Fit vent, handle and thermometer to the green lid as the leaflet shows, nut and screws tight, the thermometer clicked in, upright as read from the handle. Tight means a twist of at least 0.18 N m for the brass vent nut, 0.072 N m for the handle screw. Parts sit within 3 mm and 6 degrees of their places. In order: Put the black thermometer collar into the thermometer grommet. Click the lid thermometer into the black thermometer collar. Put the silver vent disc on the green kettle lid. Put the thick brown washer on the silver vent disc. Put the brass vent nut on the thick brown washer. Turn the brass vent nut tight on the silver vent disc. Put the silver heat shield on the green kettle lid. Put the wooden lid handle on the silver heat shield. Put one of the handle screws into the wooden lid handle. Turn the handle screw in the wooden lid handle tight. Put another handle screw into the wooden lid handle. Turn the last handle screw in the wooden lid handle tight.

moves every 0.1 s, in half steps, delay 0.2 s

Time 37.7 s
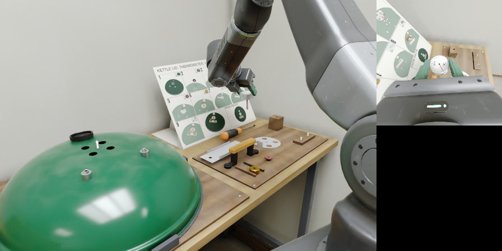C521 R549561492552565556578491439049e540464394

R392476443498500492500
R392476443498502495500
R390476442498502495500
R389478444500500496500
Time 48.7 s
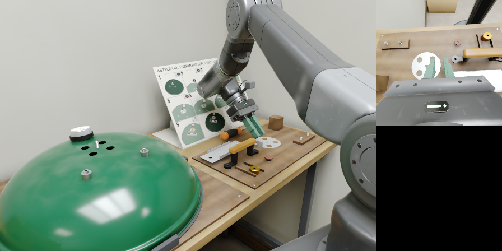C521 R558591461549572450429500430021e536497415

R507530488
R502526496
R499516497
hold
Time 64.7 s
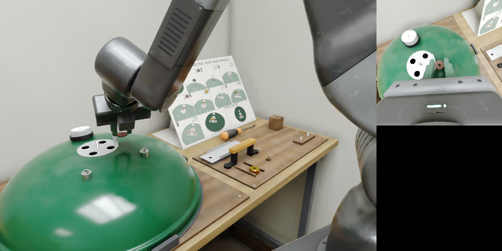C521 R458560400475575562592499538023e520442342

hold
R504498502
hold
hold
hold
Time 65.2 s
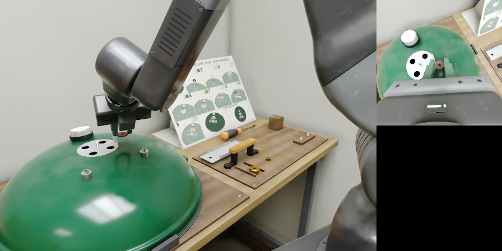C521 R458560400475575562592499538023e520442342

R487498495
R468498492
R452500488
R444498485
R452500488
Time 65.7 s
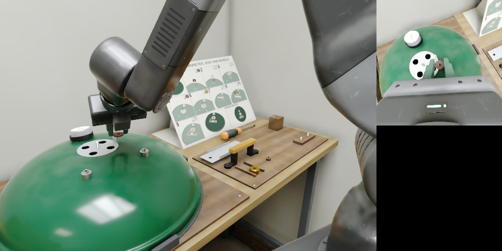C521 R455560400475575562592499538023e518443341

R468504492
R486510497
R498512499
R503508499499500502500
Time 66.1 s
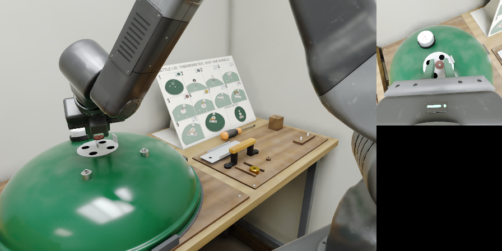C521 R444560397475575562592499538023e511446339

hold
hold
hold
R503504499
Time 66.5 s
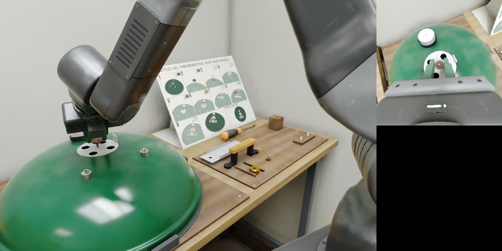C521 R444562397475575561592500538023e510447340

R503512499
R502516501
R503514499500500500512
R503506499
hold
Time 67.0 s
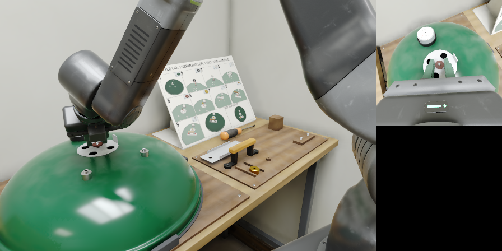C521 R444565397475575561592500538023e508448341

hold
hold
hold
hold
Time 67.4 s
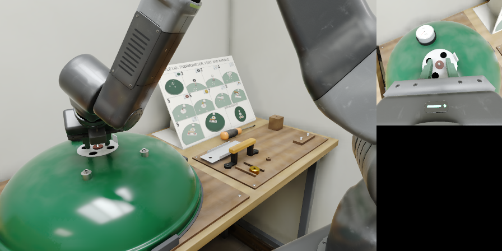C521 R444566397475575561592500538035e508449341

hold
R503480499
R507462504500502500500
R529460518496508498500
R555470537495516497500
R582484554490524497500
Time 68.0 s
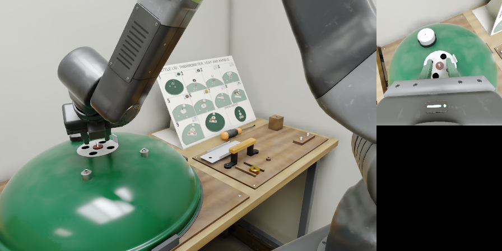C521 R444562397475575561593500538035e510447340

R605498562488530498500
R616506559486534497500
R620508552483534498500
R623510542482534499500
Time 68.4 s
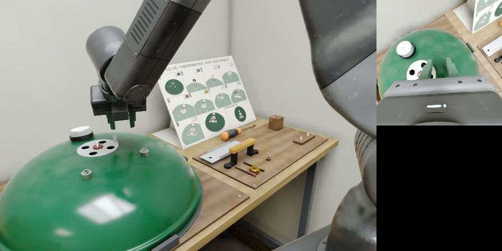C521 R461558408487580559598500522035e519443342

R627510535482536499500
R628516529482536499500
R627524522478538502500
R625534513476540503500
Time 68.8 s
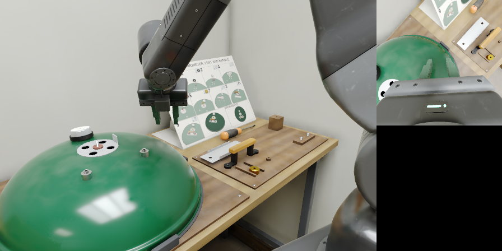C521 R488561418501587549600501495035e528440347

R622540510475542504503
R619550503473544508500
R616556497471546511505
R608560490472548514500
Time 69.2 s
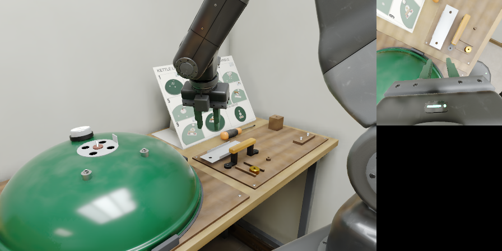C521 R515568422510595531594501466035e535440354

R595562488473548517506
R568564489480538516500
R541566491487524511500
R522556494494512506500
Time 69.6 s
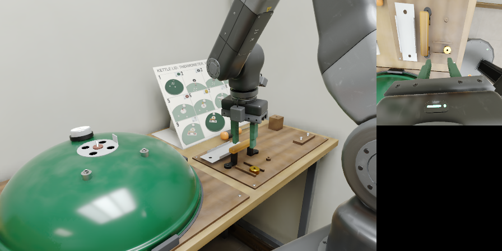C521 R538581420505600506576500435041e541444368

R509540496
R502520496501502498500
hold
R499500497500500500500
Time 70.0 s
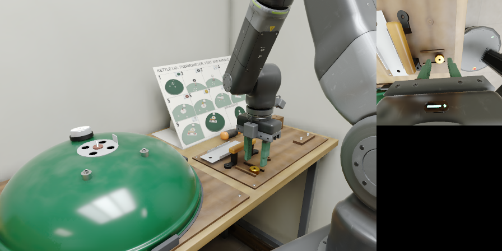C521 R544594419499600500568500427041e542451380

hold
hold
R501498498
hold
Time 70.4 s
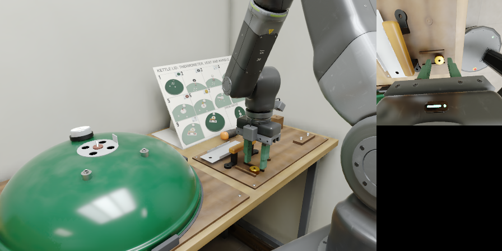C521 R544595419500600500567500426041e542452381

hold
R499498497
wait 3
R499512497
R500524496
R499524497
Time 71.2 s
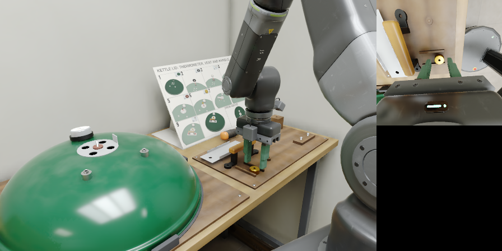C521 R544594419500600500567500426041e542452381

R501518498
R501510498500500500500
hold
hold
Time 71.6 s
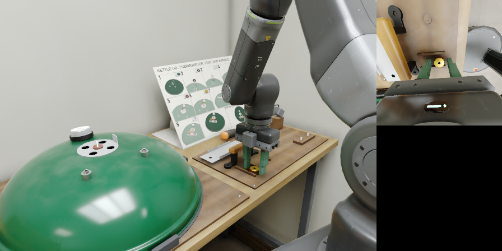C521 R544600419500600500567500426041e540455384

R501500498500500500460
hold
hold
hold
hold
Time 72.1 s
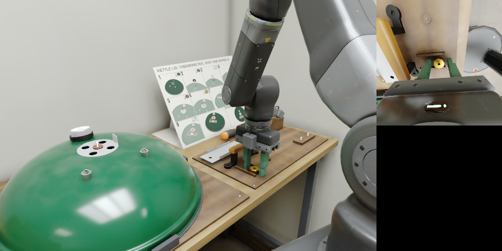C521 R544600419500600500567500426041e540455385

hold
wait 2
R499478497
R496456498500498500500
R481434501500492500500
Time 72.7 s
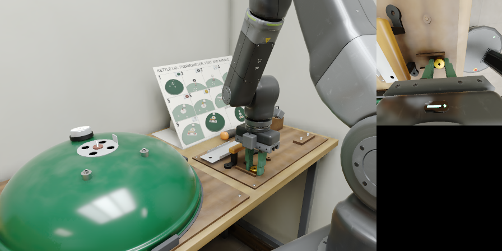C521 R544600419500600500567500426026e540455385

R460422503502482501500
R424426502502466501500
R396436498502452501500
R386442492502448501500
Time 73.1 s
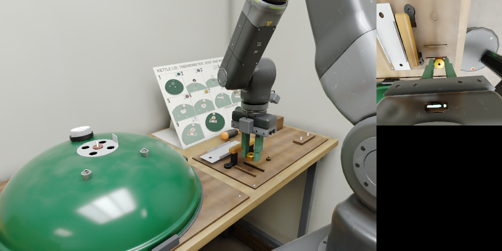C521 R540587419500600500573500431026e542447374

R385444485504448502500
R383448480503448504500
R384450475501448503500
R384456471500450500500
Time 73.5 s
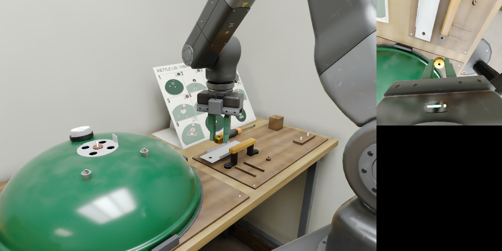C521 R515574418499600502593501463026e535443362

R381462467500452500500
R381470463500452500500
R381474460498452499500
R383478455498454499500
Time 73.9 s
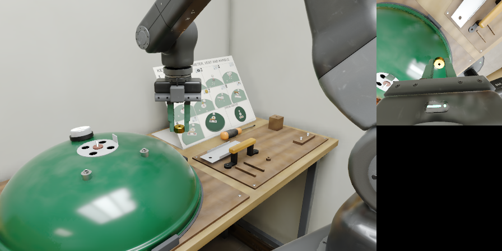C521 R489564412499600502600501501026e528442354

R389480449498456499500
R400484445498460499500
R416488450498464499500
R447504464497476501500
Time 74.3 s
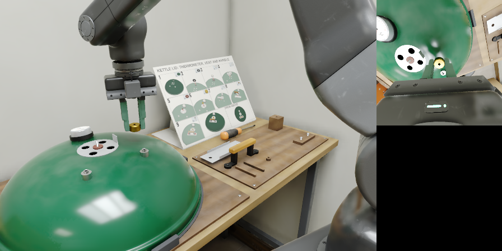C521 R462559402500600501593500536026e517446349

R476518482499490502500
R494514494
hold
R504498500500500500500
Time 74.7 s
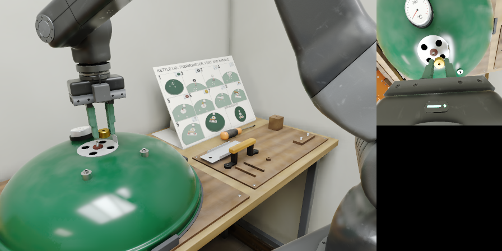C521 R449560394500600500585500553026e509449347

hold
R500498500
R492500502
R482500504
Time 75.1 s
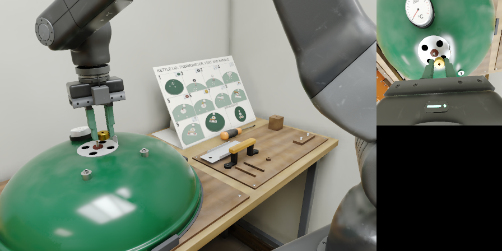C521 R449561394500600500584500553026e509450347

R481504506
R485506506
R494510503
R500510500
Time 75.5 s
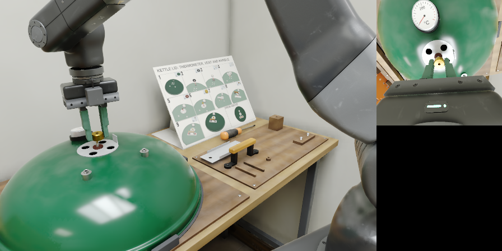C521 R445562395500600500585500553026e506452348

hold
hold
hold
R503498499
hold
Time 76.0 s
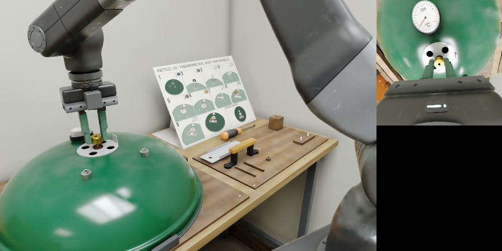C521 R444563395500600500585500553026e505453348

R504498500
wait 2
R503506499
R503514499498506499500
R503510499498542499500
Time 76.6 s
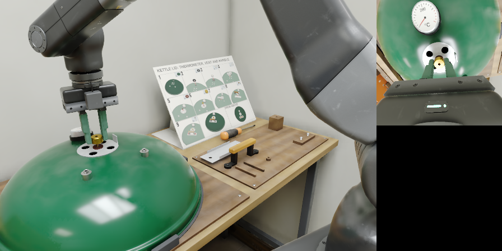C521 R444564395500600500585500553026e505453348

R504502500500582500500
R504502500503598499500
R504502500501602498500
R504502500501602498500
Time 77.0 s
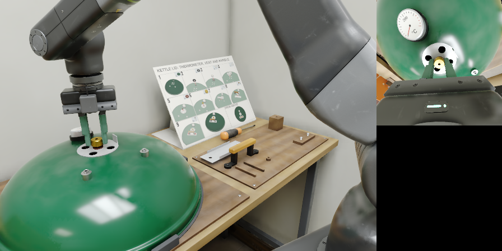C521 R444565395500600499599500515026e504454349

R503500499501602498500
R503500499501602498500
R503500499501602498500
R503500499501602498500
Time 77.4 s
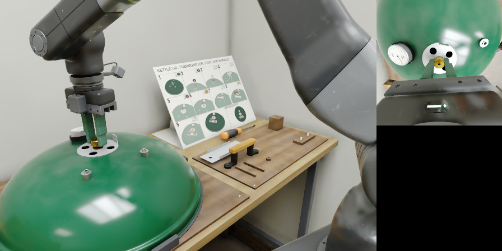C521 R444565395500600500581500441026e504454349

R503500499500602500500
R504500500500600500500
R504500500501600498500
R504500500501602498500
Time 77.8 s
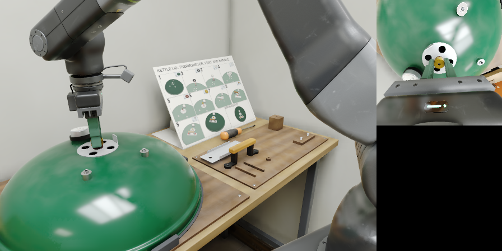C521 R444565395500600500517500401026e504454349

R503500499500602500500
R503500499500600500500
R503500499501600498500
R504500500501602498500
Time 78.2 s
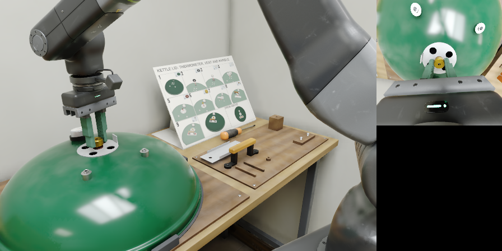C521 R444565395500600499443499418026e504454349

R504500500501602498500
R504500500501600498500
R504500500501600498500
R504500500501602498500
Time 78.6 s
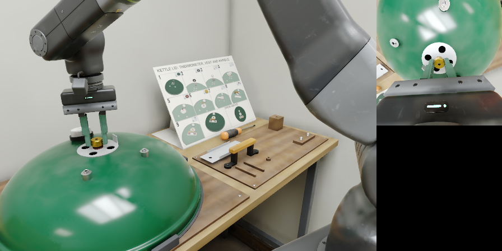C521 R444565395500600499402500481026e504454349

R504500500501602498500
R504500500501602498500
R504500500501600498500
R504500500501600498500
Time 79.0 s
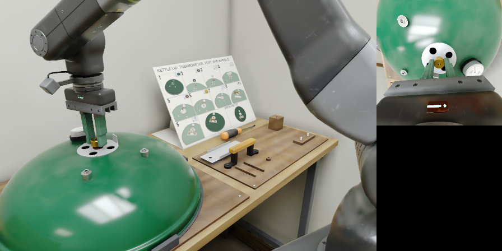C521 R444565395500600499417500555026e504454349

R504500500501602498500
R504500500501602498500
R504502500501594498510
R504502500501558498509
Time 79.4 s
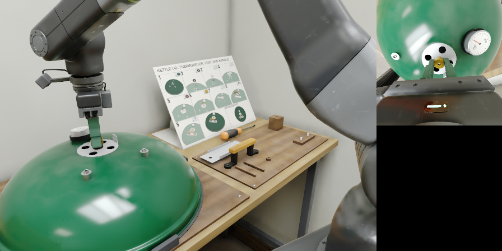C521 R444565395500600500479500598026e504453349

hold
hold
hold
hold
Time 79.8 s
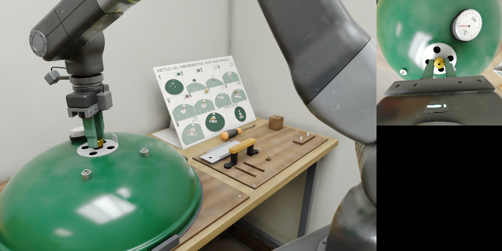C521 R444565395500600500515500599026e504454349

R503500499500500500500
hold
R503496499500492500500
R503498499500456500500
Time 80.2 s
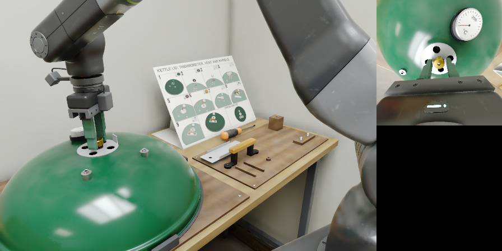C521 R444566395500600500515500599035e504454349

R503498499500418500500
R503498499500400500500
R503498499499398502500
R503498499499398502500
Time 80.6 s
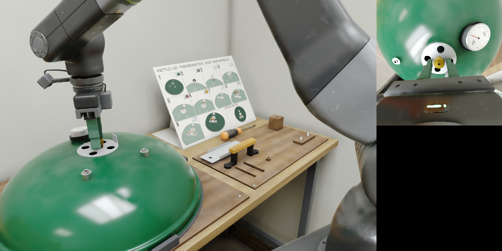C521 R444566395501600500473500596035e504454349

R503498499500398500500
R501498498500398500500
R501498498498396499500
R503498499498396499500
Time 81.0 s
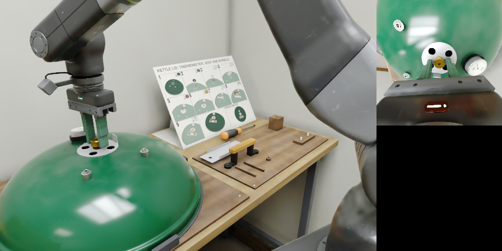C521 R444566395500600500413500549035e504454349

R504498500499398502500
R504498500499398502500
R503498499500398500500
R501498498500398500500
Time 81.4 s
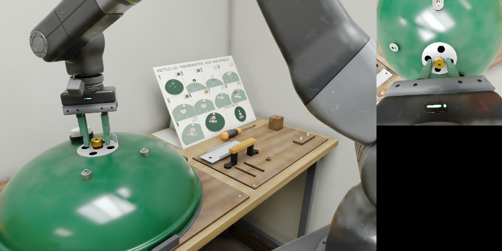C521 R444566395500600500404500472035e504454349

R503498499499398502500
R503498499499398502500
R503498499500398500500
R503498499500396500500
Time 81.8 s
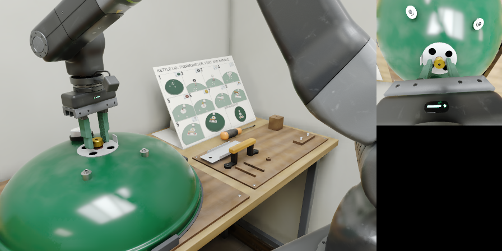C521 R444566395500600499452500412035e504454349

R503498499500396500500
R503498499500398500500
R503498499499398502500
R503498499499398502500
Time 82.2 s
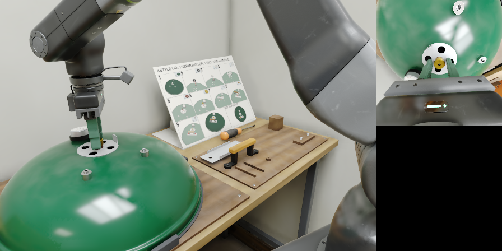C521 R444566395501600500528500404035e504454349

R503498499500398500500
R503498499500398500500
R503498499499398502500
R503498499499398502500
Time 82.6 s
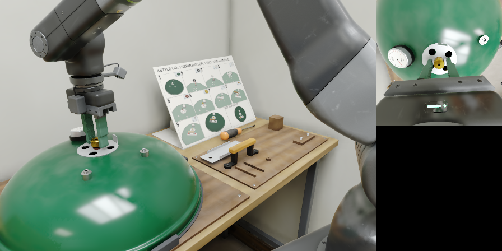C521 R444566395501600500588499452035e504454349

R503498499500404500465
R503498499500440500500
hold
R503498499
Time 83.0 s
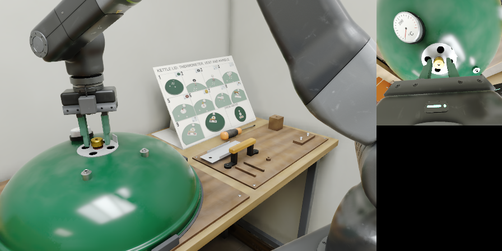C521 R444566395501600500598499522035e504454349

R503498499500500500500
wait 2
R503498499500544500500
R504498500500588500500
R504498500500602500500
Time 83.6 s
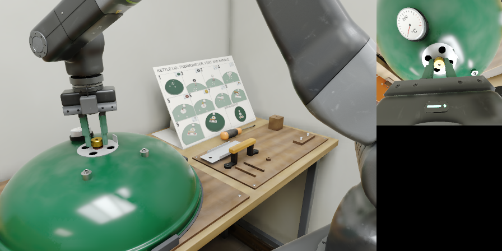C521 R444566395500600499598500521026e504454349

R503498499501602498500
R503498499501602498500
R503498499501602498500
R503498499501602498500
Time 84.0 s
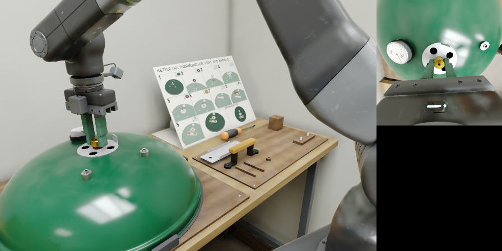C521 R444566395500600499585500447026e504454349

R503498499501602498500
R503498499501604498500
R503498499500604500500
R503498499500602500500
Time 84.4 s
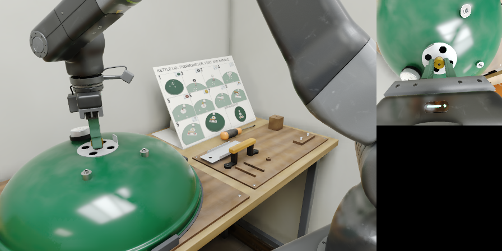C521 R444566395500600500522500403026e504454349

R503498499501602498500
R503498499501602498500
R503498499500604500500
R504498500502604501500
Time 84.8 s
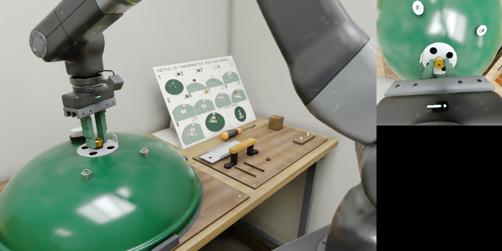C521 R444566395501600499447500415026e504454349

R504498500503602499500
R504498500501602498500
R504498500501602498500
R504498500501602498500
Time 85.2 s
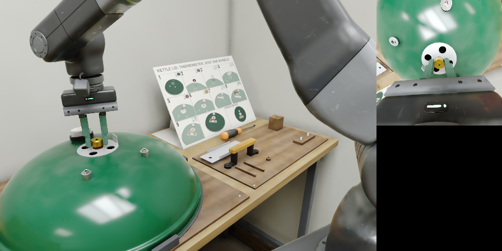C521 R444566395500600500402500478026e504454349

R504498500501604498500
R504498500501604498500
R504498500501602498500
R504498500501602498500
